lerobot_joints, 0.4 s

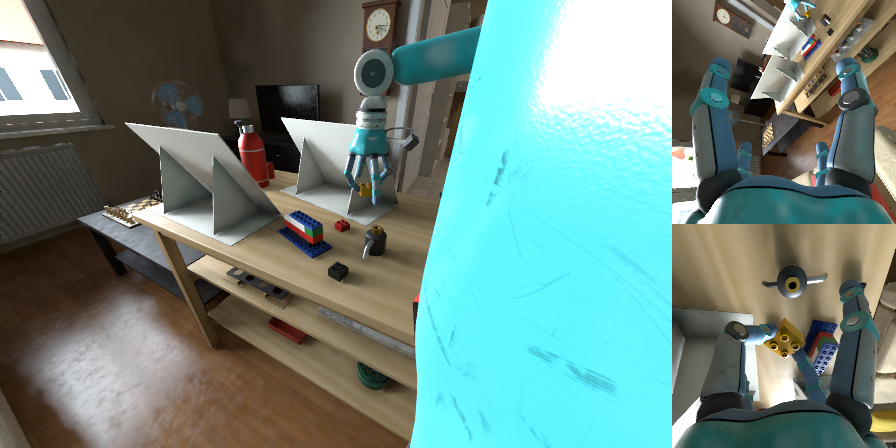R joints -10 88 -2 111 84 -80 -20, 307 -534 155, 0 -1 -100, 78 62 -1, 25, tips 0 -19 122, 75 0 122, 0 20 122, -83 0 119. L joints 26 48 17 101 -60 92 -150, 421 310 407, 13 -96 -26, -96 -7 -26, 126, tips 0 73 123, 73 0 123, 0 -73 123, -73 0 123. Torso joints 482. Base. Head -60 30. Camera 122 -78 340, 44 -75 -50, -86 -51 0
{"right_j1.pos": -10.2, "right_j2.pos": 88.0, "right_j3.pos": -1.5, "right_j4.pos": 111.4, "right_j5.pos": 83.5, "right_j6.pos": -79.7, "right_j7.pos": -19.5, "right_grip.pos": 20, "right_thumb_x.pos": 0.0, "right_thumb_y.pos": -18.7, "right_thumb_z.pos": 121.7, "right_index_x.pos": 75.2, "right_index_y.pos": 0.0, "right_index_z.pos": 122.1, "right_middle_x.pos": 0.0, "right_middle_y.pos": 19.6, "right_middle_z.pos": 121.8, "right_ring_x.pos": -83.5, "right_ring_y.pos": 0.0, "right_ring_z.pos": 118.5, "left_j1.pos": 26.1, "left_j2.pos": 48.2, "left_j3.pos": 17.4, "left_j4.pos": 100.6, "left_j5.pos": -59.8, "left_j6.pos": 91.8, "left_j7.pos": -149.9, "left_grip.pos": 100, "left_thumb_x.pos": 0.0, "left_thumb_y.pos": 72.7, "left_thumb_z.pos": 123.1, "left_index_x.pos": 72.8, "left_index_y.pos": 0.0, "left_index_z.pos": 123.1, "left_middle_x.pos": 0.0, "left_middle_y.pos": -72.8, "left_middle_z.pos": 123.1, "left_ring_x.pos": -72.8, "left_ring_y.pos": 0.0, "left_ring_z.pos": 123.1, "t1.pos": 481.6, "forward.pos": 0.0, "left.pos": 0.0, "turn_left.pos": 0.0, "pan.pos": -59.7, "tilt.pos": 30.3}

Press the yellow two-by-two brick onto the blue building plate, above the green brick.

{"right_j1.pos": 18.5, "right_j2.pos": 76.2, "right_j3.pos": -20.9, "right_j4.pos": 105.6, "right_j5.pos": 76.7, "right_j6.pos": -89.9, "right_j7.pos": -33.9, "right_grip.pos": 8, "right_thumb_x.pos": 0.0, "right_thumb_y.pos": 5.2, "right_thumb_z.pos": 106.0, "right_index_x.pos": 75.7, "right_index_y.pos": 0.0, "right_index_z.pos": 122.0, "right_middle_x.pos": 0.0, "right_middle_y.pos": -14.4, "right_middle_z.pos": 97.6, "right_ring_x.pos": -84.4, "right_ring_y.pos": 0.0, "right_ring_z.pos": 118.2, "left_j1.pos": 26.2, "left_j2.pos": 48.2, "left_j3.pos": 17.4, "left_j4.pos": 100.6, "left_j5.pos": -59.8, "left_j6.pos": 91.8, "left_j7.pos": -149.9, "left_grip.pos": 100, "left_thumb_x.pos": 0.0, "left_thumb_y.pos": 72.7, "left_thumb_z.pos": 123.1, "left_index_x.pos": 72.8, "left_index_y.pos": 0.0, "left_index_z.pos": 123.1, "left_middle_x.pos": 0.0, "left_middle_y.pos": -72.8, "left_middle_z.pos": 123.1, "left_ring_x.pos": -72.8, "left_ring_y.pos": 0.0, "left_ring_z.pos": 123.1, "t1.pos": 481.6, "forward.pos": 0.0, "left.pos": 0.0, "turn_left.pos": 0.0, "pan.pos": -59.6, "tilt.pos": 30.2}
